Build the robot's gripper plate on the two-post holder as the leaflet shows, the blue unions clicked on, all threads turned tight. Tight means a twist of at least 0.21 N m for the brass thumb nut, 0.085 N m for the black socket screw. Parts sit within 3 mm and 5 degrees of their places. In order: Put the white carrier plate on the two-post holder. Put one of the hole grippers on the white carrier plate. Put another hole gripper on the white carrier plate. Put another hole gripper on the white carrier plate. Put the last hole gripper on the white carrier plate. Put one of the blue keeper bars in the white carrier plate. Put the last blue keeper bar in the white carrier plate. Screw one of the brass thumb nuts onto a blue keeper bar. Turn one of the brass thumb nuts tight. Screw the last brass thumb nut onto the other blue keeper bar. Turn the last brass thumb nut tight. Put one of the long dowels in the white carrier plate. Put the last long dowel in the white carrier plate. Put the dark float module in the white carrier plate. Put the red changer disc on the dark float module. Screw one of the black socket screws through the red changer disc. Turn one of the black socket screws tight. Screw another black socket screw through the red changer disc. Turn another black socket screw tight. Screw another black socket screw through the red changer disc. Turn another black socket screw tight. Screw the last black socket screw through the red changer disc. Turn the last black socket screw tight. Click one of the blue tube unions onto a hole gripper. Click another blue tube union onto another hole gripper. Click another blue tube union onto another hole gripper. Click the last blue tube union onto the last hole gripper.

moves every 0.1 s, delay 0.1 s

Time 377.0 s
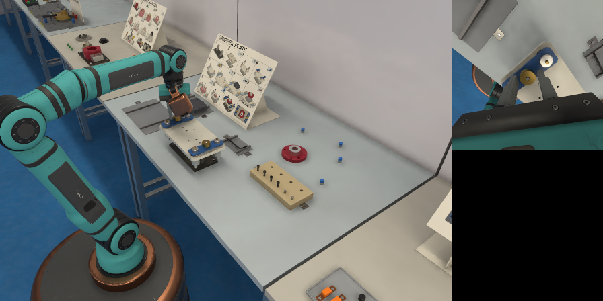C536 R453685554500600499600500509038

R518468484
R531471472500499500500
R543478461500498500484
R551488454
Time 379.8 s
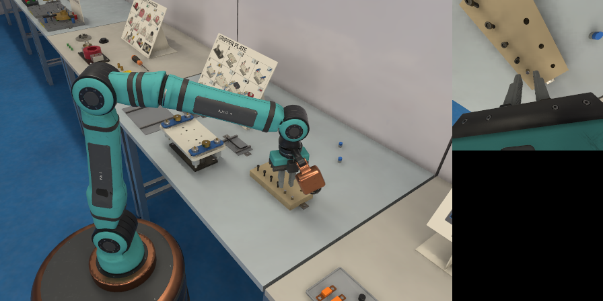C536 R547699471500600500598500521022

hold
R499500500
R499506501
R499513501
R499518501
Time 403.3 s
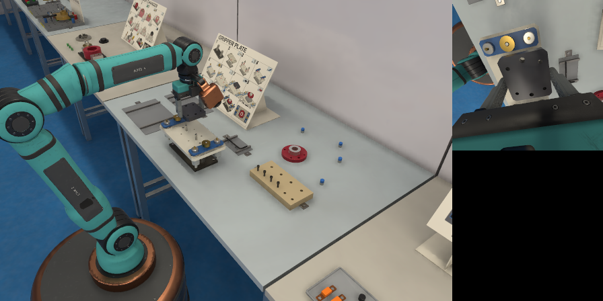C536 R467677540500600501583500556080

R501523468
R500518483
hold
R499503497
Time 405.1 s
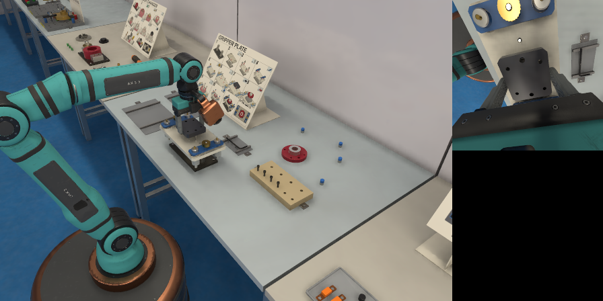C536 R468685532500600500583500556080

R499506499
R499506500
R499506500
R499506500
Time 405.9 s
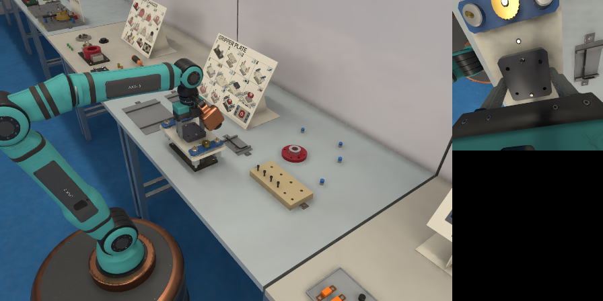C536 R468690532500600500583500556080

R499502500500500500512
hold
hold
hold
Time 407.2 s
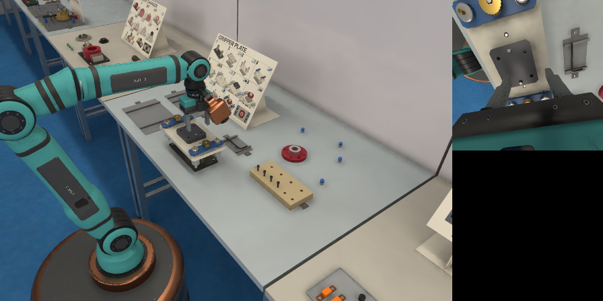C536 R479681532500600500585500552060

R572501498500506500500
R572506497500506500500
R573509498499506499500
R572511497499506499500
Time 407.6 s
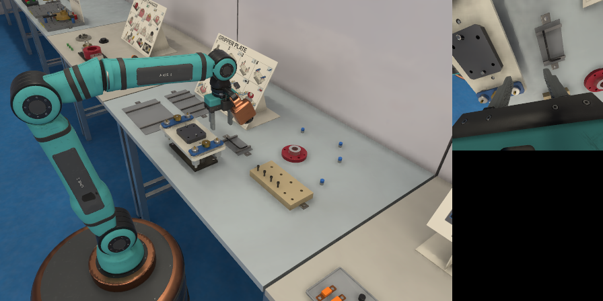C536 R498682531499600501588500548060

R572513498500506499500
R572515498500506499500
R572516498500506499500
R572516498500506499500
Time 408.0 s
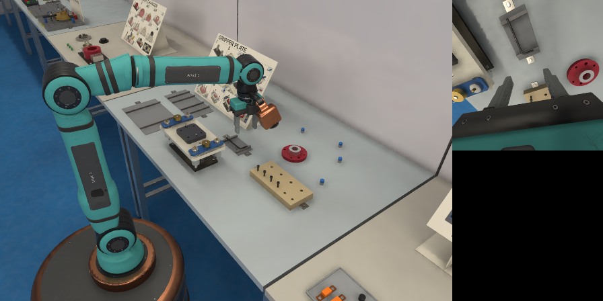C536 R523687531500600500591500541060

R571517498500506500500
R571518498500506500500
R570519498500506499500
R567521498500506499500
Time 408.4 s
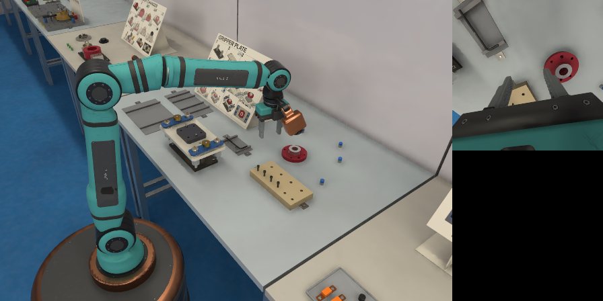C536 R545692530499600500593501535060

R561521498500505499500
R548520498500504499500
R534518499500503499500
R518512499
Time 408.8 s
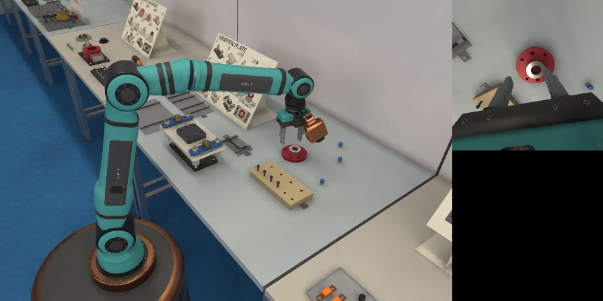C536 R561699529500600500595500531060

R508506500
hold
hold
hold
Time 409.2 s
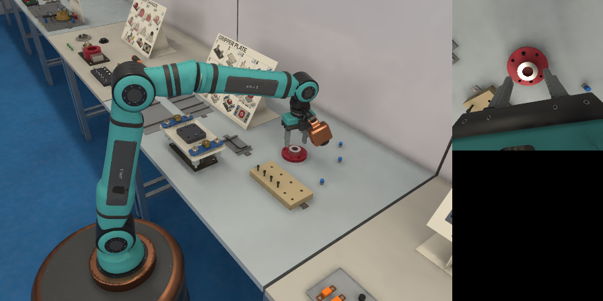C536 R564701529500600500595500530060

hold
R499507500
R499515499
R499522499500499500500
R499522500
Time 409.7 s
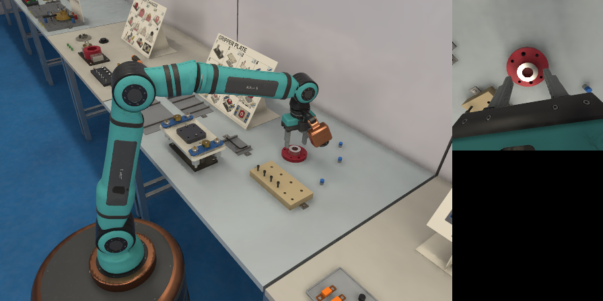C536 R564703529500600500595500530060

R499516500
hold
hold
R499500500500500500460
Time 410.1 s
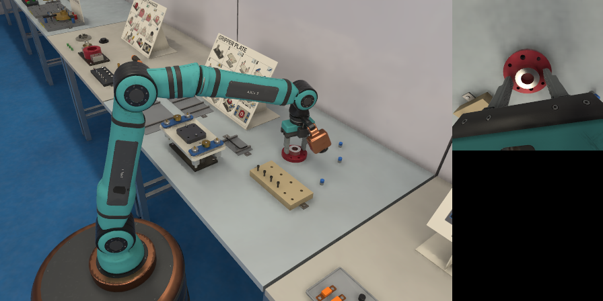C536 R564708529500600500595500531060

R499499500500500500460
R499499500500500500460
R499499500500500500490
R499499500500500500490
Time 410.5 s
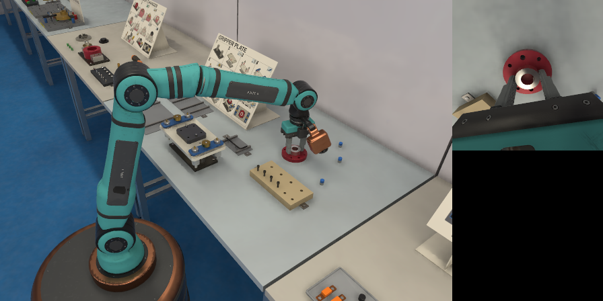C536 R564709529500600500595500531044

R499499500500500500490
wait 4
R497490500
R493480500500499500500
R479468500500498500500
R464461500500496500500
R449459501500495500500
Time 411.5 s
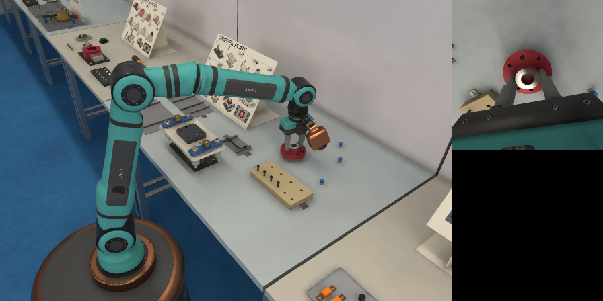C536 R559702529500600500595500532044

R439460502500495500500
R433464502500495500500
R430466502500495500500
R429469501500494500500
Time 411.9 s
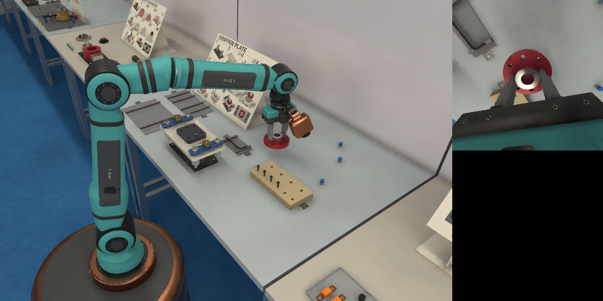C536 R541691530500600500593499538044

R428471501500494500500
R427472501500494500500
R427473501500494501500
R426474502500494501500
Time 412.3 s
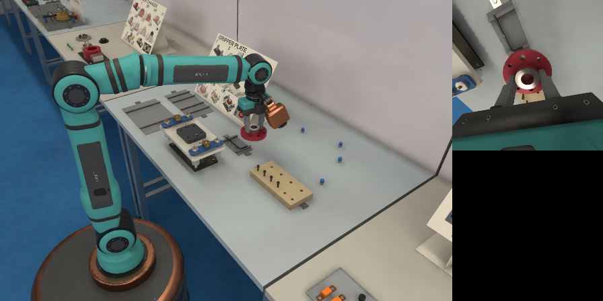C536 R522684530501600500590499543044

R427475502500495501500
R426478502500495500500
R425479501500495500500
R424483501500494500500
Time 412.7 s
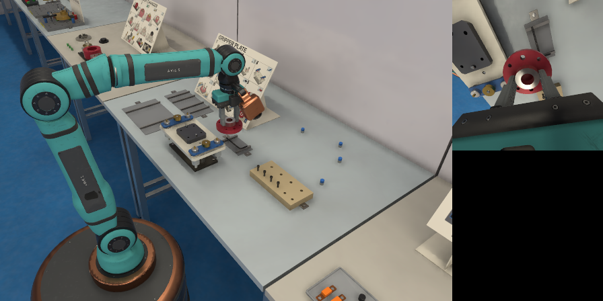C536 R497676531501600500588500548044

R425487501500494501500
R429496501500494501500
R436505501500495501500
R452513500
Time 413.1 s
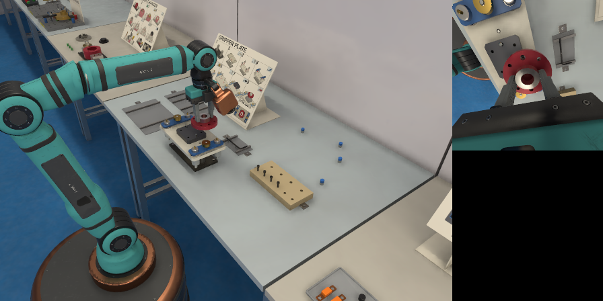C536 R475674532500600500585500553044

R469517500501497500500
R485514500
R493508500
hold
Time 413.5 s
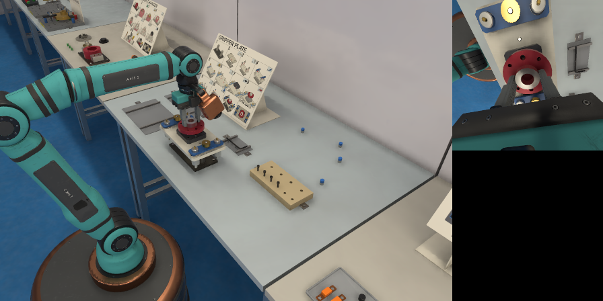C536 R468679532500600500583500556044

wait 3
R499499500
R499500500
R499501500
R499503499
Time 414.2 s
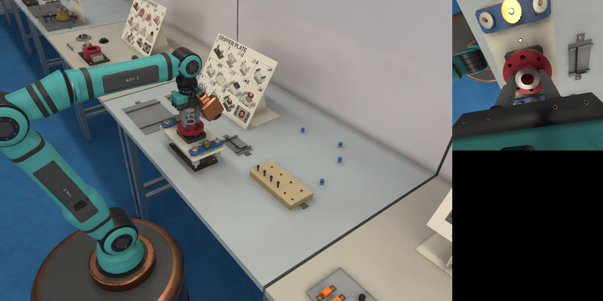C536 R467680532500600500583499556044

R499505499
R499506499
R499506500
R499504500
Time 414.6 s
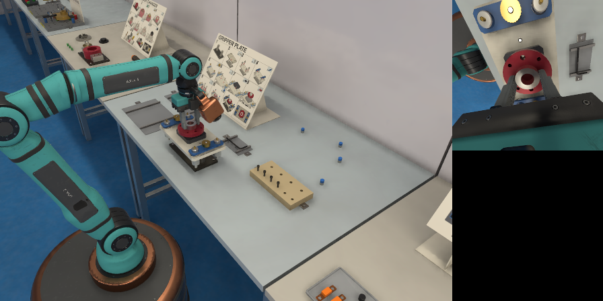C536 R467682532500600500583499556044

R499503500500500500512
hold
hold
hold
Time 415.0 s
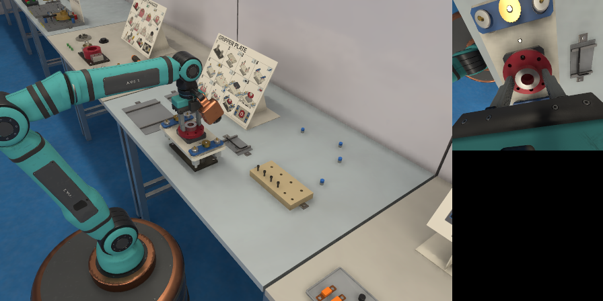C536 R467683532500600500583500556056

hold
hold
R500490499
R501482498
R509476494
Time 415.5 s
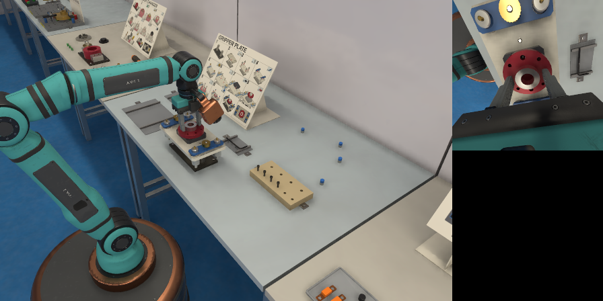C536 R468682532500600500583500556056

R519477489
R535485481
R547493474499500500469
R556501469
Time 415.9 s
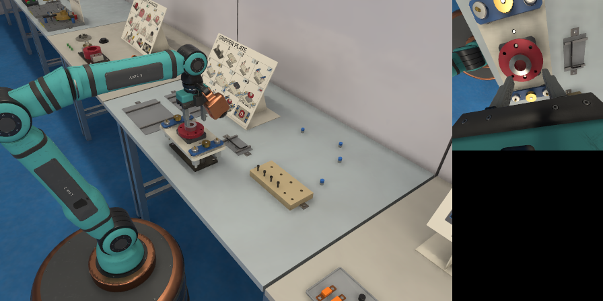C536 R476676528500600501583500556054

R561507466
R562512465
R562515465
R562518465
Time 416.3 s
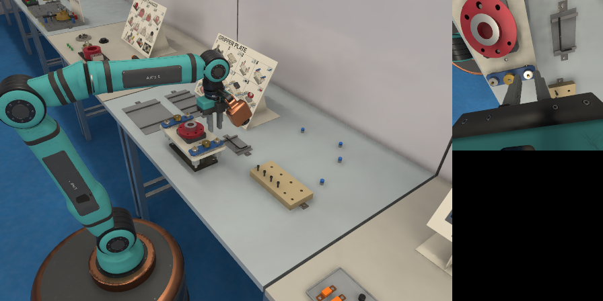C536 R494679518500600500583500556025

R561520465
R561522466
R559525467
R555529469
